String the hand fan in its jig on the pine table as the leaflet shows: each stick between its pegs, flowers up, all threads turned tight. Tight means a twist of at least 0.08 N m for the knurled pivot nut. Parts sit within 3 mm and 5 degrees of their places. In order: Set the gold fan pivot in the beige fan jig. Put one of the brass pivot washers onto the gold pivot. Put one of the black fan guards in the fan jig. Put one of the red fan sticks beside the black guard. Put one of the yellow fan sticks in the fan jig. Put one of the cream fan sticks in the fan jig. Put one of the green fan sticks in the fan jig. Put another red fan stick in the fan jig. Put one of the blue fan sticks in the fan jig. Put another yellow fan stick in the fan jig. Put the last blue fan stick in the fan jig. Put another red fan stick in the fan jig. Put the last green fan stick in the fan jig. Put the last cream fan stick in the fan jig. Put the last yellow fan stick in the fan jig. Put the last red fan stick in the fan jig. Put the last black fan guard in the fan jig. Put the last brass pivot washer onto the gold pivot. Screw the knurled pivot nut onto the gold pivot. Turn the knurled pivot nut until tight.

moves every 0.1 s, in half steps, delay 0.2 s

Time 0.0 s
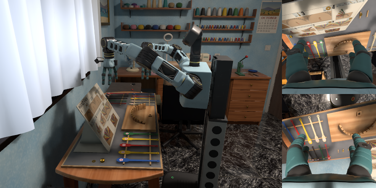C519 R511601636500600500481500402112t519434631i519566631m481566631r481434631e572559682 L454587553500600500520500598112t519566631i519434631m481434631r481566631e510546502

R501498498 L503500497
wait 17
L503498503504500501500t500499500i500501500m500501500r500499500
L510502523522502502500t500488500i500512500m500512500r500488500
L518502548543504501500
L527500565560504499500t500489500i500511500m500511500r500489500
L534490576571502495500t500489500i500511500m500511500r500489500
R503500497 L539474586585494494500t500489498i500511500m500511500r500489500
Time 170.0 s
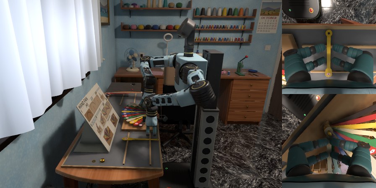C519 R511655593490599490433486427001t519492607i519509608m481510608r481491607e511582673 L517660512500600500497500400013t519514609i519485609m481485609r481515609e570578465

hold
Rt500501500i500495496m500495496r500504499
hold
L502504501
L503518503
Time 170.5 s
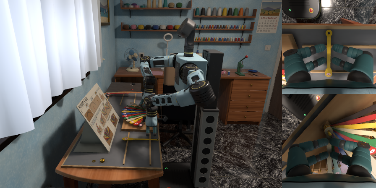C519 R511654593490599490433486427001t519491608i519509608m481509608r481491607e511582673 L517660512500600500497500400013t519514609i519485609m481485609r481515609e570578465

L503530503500498500500
L503538503
L502538501
L502532501
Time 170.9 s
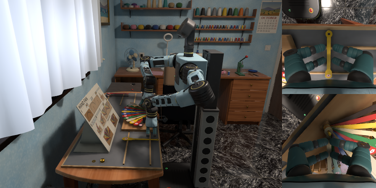C519 R511654593490599490433486427001t519491608i519509608m481509608r481491607e511582673 L517663512500600500498500400013t519514609i519485609m481485609r481515609e568578465

L502524501
Rr500503499
hold
Rt500502499
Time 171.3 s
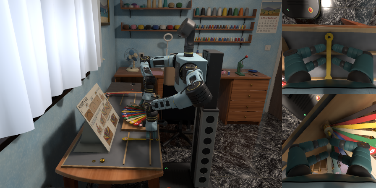C519 R511654593490599490433486427001t519491608i519509608m481509608r481491607e511582673 L517668512500600500498500400013t519514609i519485609m481485609r481515609e566578465

L502500501
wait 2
Rt500501499i500497497m500497498r500502499 Lt500496500i500505500m500505500r500496500
Rt500501500i500499500m500499500r500501500
Rt500498500i500502500m500502500r500498500 Lt500496500m500505500r500496500
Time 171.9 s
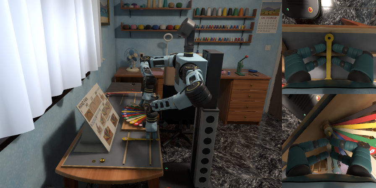C519 R511654593490599490433486427001t519491608i519509608m481509608r481491607e511582673 L517669512500600500498500400013t519514609i519485609m481485609r481514609e565579465

Rt500495500i500504500m500504500r500496500 Lm500500499r500500501
Ri500505500m500505500r500495500 Lt500499499i500501499m500502498r500498499
Lt500499498i500503497m500504497r500496497
Rt500498500i500503500r500498501
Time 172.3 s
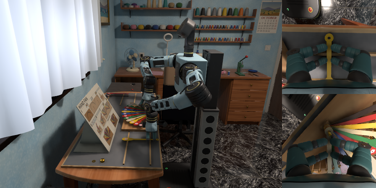C519 R511655593490599490433486427006t519488608i519511608m481511608r481489607e511582673 L517669512500600500498500400006t519511609i519489609m481488609r481512609e565579465

Rt500499501m500501501r500498502 Lt500499499i500503498
Rt500499501i500501501 Lm500502499r500498499
Rt500499501
Lt500499500r500498500
Li500501501
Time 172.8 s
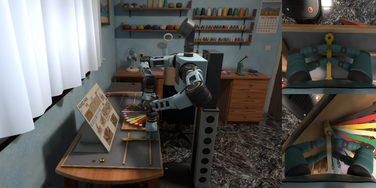C519 R511655593490599490433486427013t519485609i519515609m481515609r481485609e511582673 L517669512500600500498500400002t519510607i519491607m481491607r481510607e565578465

hold
Lt500499500i500502500m500502500r500498499
Lt500498500i500503499m500504499r500497499
R500488503 L503492503t500498499i500503498m500504498r500496498
R498468509 L502470504i500504498m500505498
R490452528500498500500 L501446518500504500500t500498499
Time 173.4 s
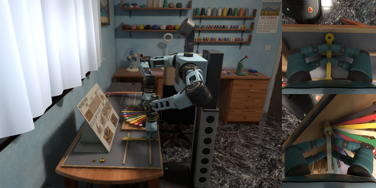C519 R511655593490599490433486427013t519485609i519515609m481515609r481485609e511582673 L517668512500600500498500400001t519509607i519492607m481491608r481510608e566578465

R478448562501492498500 L499426548497512500500m500504497
R466456593501488498500 L499426584496524502500i500503498
R453472619503482497500 L498440617494536501500
R447486632504480498500 L496456636492544501500e353496538
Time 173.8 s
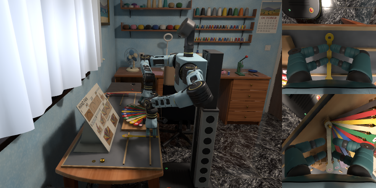C519 R509648598491599490435486426013t519485609i519515609m481515609r481485609e514578681 L516661516500600499495499400001t519509608i519492608m481492608r481510608e565578465

R445494638504478498500 L495470646492548501500e329494562
R445498641504478498500 L496476648493550502500e324490587
R445500641504478498500 L497480650493550502500
R445500641505478497500 L499480651495550503500
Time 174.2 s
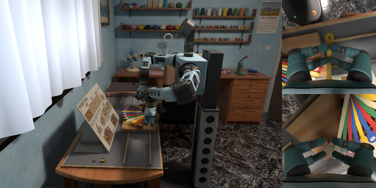C519 R502645615493599490442488420013t519485609i519515609m481515609r481485609e522576694 L515654534499600496476496403001t519509608i519492608m481491608r481510608e547577470

R445500641507478498500e566492556 L497480652495550503500
R445498641506478499500e560494543 L497482652495550503500
R446498639506478499500e552494537 L497482652496550505500
R446500639506478499500e543498530 L498482648496548505500
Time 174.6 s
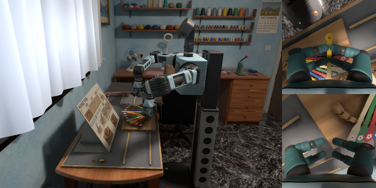C519 R493645637496599491452490413013t519485609i519515609m481515609r481485609e534575706 L514651557496600492451491414001t519509608i519492608m481491608r481510608e522576488

R446500639506478499500e535498521 L498484642498546506500
R445500638506478499500 L498492627499538504500
R445498638506478499500 L499504600500526503500
R443498637506478499500 L500510567
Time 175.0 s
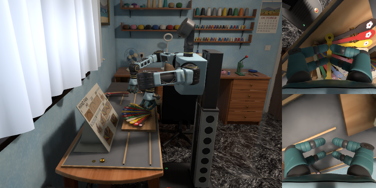C519 R484645659497600493463492408013t519485609i519515609m481515609r481485609e543574712 L513648580491599490430487430001t519509608i519492608m481491608r481510608e508576512

R444498635507478501500 L501510534
R444498635507478501500 L500506513
R444498635507478501500
R446502636507478501500e467500484
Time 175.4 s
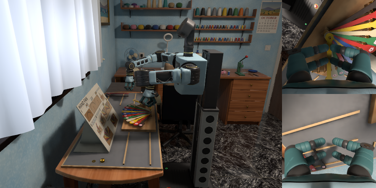C519 R475645681499600494474494404013t519485609i519515609m481515609r481485609e545575713 L513649594489599490423485438001t519509608i519492608m481491608r481510608e505577526

R444508635507478501500
R449524626507478501500
R456550606507478501500
R468570574506482502500
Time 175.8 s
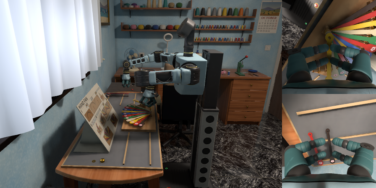C519 R465646706500600496488497401013t519485609i519515609m481515609r481485609e539576709 L513650594489599491423486438001t519509608i519492608m481491608r481510608e505578526

R480576543506488502500
R492562519
R499540504
hold
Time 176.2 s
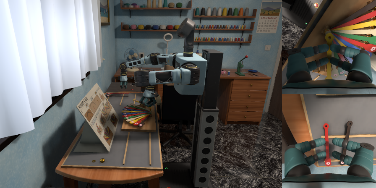C519 R460655717501600498497498400013t519485609i519515609m481515609r481485609e533580705 L513650594489599491423486438001t519509608i519492608m481491608r481510608e505578526

hold
hold
hold
hold
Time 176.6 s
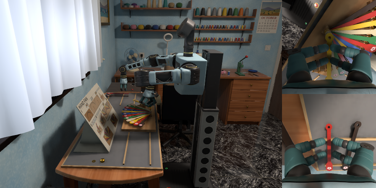C519 R460660718500600499497499400013t519485609i519515609m481515609r481485609e532583703 L513650594489599491423486438001t519509608i519492608m481491608r481510608e505578526

hold
R503496497 L503500497
L502500494
R504496495
hold
R503496497
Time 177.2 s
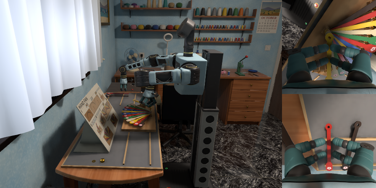C519 R460660718500600500497500400013t519485609i519515609m481515609r481485609e532583703 L513650594489599491423486438001t519509608i519492608m481491608r481510608e505578526

hold
hold
hold
R503498497
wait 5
L500500500
L499502502
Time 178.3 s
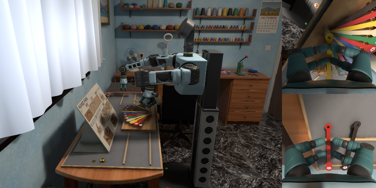C519 R460660718500600500497500400013t519485609i519515609m481515609r481485609e532582704 L513650594489599491423486438001t519509608i519492608m481491608r481510608e505578526

L499504502
L500506500
L503508500
L503508500
L503510500
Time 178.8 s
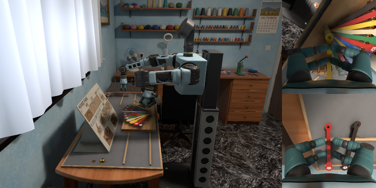C519 R460660718500600500497500400013t519485609i519515609m481515609r481485609e532582704 L512650594489599491423486438001t519509608i519492608m481491608r481510608e505578526

L501508498
L503508497
L503508497r500495496
L503510497
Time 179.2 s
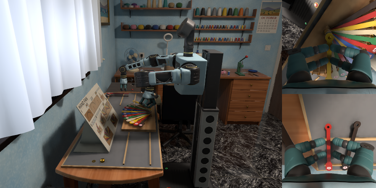C519 R460660718500600500497500400013t519485609i519515609m481515609r481485609e532582704 L513652594489599491423486438001t519509608i519492608m481491608r481510608e505579526

L501510498
L501510498
L501508498
hold
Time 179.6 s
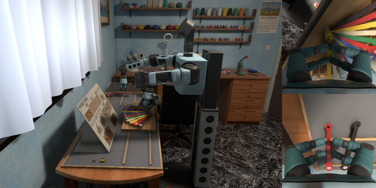C519 R460660718500600500497500400013t519485609i519515609m481515609r481485609e532582704 L513653594489599491423486438001t519509608i519492608m481491608r481510608e505580526

hold
hold
hold
hold
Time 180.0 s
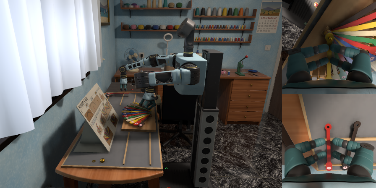C519 R460660718500600500497500400013t519485609i519515609m481515609r481485609e532582704 L513654594489599491423486438001t519509608i519492608m481491608r481510608e505580527

hold
R503512500
R504524501
R504536501
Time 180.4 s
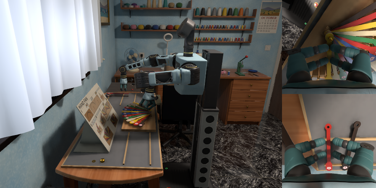C519 R460660718500600500497500400013t519485609i519515609m481515609r481485609e532582704 L513654594489599491423486438001t519509608i519492607m481491608r481510608e505580527

R504538501
R504534498502500501500
R503528497 Li500502499m500504498
hold
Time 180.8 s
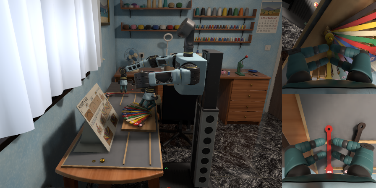C519 R460665718500600499497499400013t519485609i519515609m481515609r481485609e531585702 L513655594489599491423486438001t519509608i519492607m481491608r481510608e505580527

hold
hold
hold
hold
